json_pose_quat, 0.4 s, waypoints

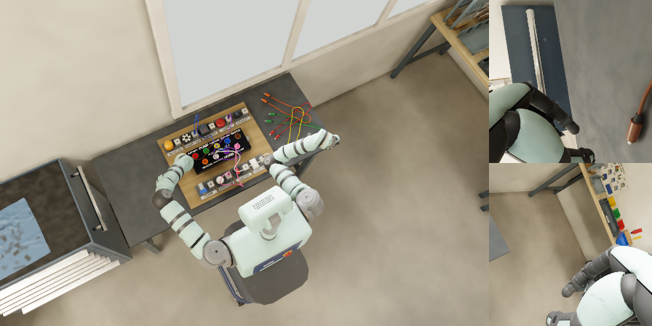R 270 -520 1059, -25 -4 -97, 17 -99 0, 11, tips 13 23 104, 13 55 105, 5 37 62. L 494 298 899, -57 39 -73, -56 -83 -1, 11, tips 13 -23 105, 13 -56 105, 6 -37 62. Base. Camera -61 287 2694, 26 -22 -94, -47 -88 7
{"right": {"position": [0.270, -0.520, 1.059], "rotation": [0.011, 0.988, 0.083, -0.129], "gripper": 0.011, "thumb": [0.013, 0.023, 0.104], "index": [0.013, 0.055, 0.105], "middle": [0.005, 0.037, 0.062]}, "left": {"position": [0.494, 0.298, 0.899], "rotation": [0.110, -0.889, 0.268, 0.353], "gripper": 0.011, "thumb": [0.013, -0.023, 0.105], "index": [0.013, -0.056, 0.105], "middle": [0.006, -0.037, 0.062]}, "base": [0.000, 0.000, 0.000]}

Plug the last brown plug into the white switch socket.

{"right": {"index": [0.013, 0.056, 0.105]}, "left": {"position": [0.491, 0.301, 0.828], "rotation": [0.106, -0.886, 0.247, 0.379], "thumb": [0.012, -0.023, 0.105], "index": [0.012, -0.056, 0.106]}}
